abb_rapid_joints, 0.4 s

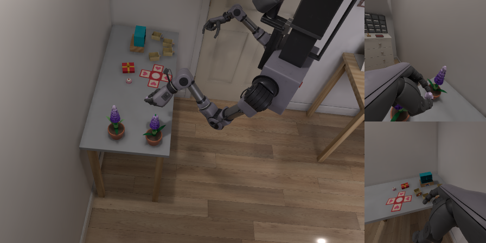R joints 21 42 99 73 -77 24, 551 -357 1003, -8 64 -77, 100 3 -8, 45, tips 15 5 124, 24 87 126, 5 44 74, -11 40 66, -27 37 59. L joints 19 -5 115 -42 -96 96, 529 355 1043, 68 0 -73, 13 -98 13, 8, tips 14 -28 124, 21 -59 126, 5 -45 63, -12 -43 56, -28 -40 51. Torso joints 460. Base. Camera -53 1222 2296, 23 -55 -80, -84 -53 11
T_ROB_R: MoveAbsJ [20.6,42.4,99.2,73.3,-77.0,24.2], vmax, fine, tool0;
T_ROB_R: g_MoveTo 45.2;
T_ROB_R: Set_thumb [15.2,5.3,124.3];
T_ROB_R: Set_index [24.2,87.3,125.6];
T_ROB_R: Set_middle [5.0,43.7,73.8];
T_ROB_R: Set_ring [-11.3,40.2,65.9];
T_ROB_R: Set_little [-27.0,37.4,59.2];
T_ROB_L: MoveAbsJ [19.5,-5.4,114.7,-41.6,-95.6,96.0], vmax, fine, tool0;
T_ROB_L: g_MoveTo 8.2;
T_ROB_L: Set_thumb [13.8,-28.5,124.0];
T_ROB_L: Set_index [21.4,-58.6,126.0];
T_ROB_L: Set_middle [5.0,-44.7,63.0];
T_ROB_L: Set_ring [-11.8,-42.7,55.7];
T_ROB_L: Set_little [-27.7,-39.7,50.9];
Set_torso [460.1];
Set_base [0.0,0.0,0.0];

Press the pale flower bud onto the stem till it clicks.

T_ROB_R: MoveAbsJ [20.7,42.4,99.1,73.3,-77.0,24.2], vmax, fine, tool0;
T_ROB_R: g_MoveTo 44.9;
T_ROB_R: Set_thumb [15.1,4.8,124.3];
T_ROB_R: Set_index [24.1,87.7,125.8];
T_ROB_R: Set_middle [5.0,44.1,73.0];
T_ROB_R: Set_ring [-11.4,40.3,65.8];
T_ROB_R: Set_little [-27.2,37.5,58.9];
T_ROB_L: MoveAbsJ [10.8,2.9,128.9,-35.8,-103.3,97.0], vmax, fine, tool0;
T_ROB_L: g_MoveTo 0.0;
T_ROB_L: Set_thumb [18.0,-46.4,118.3];
T_ROB_L: Set_index [20.4,-40.5,118.7];
T_ROB_L: Set_middle [5.0,-44.7,62.9];
T_ROB_L: Set_ring [-11.7,-42.8,55.6];
T_ROB_L: Set_little [-27.4,-39.8,50.8];
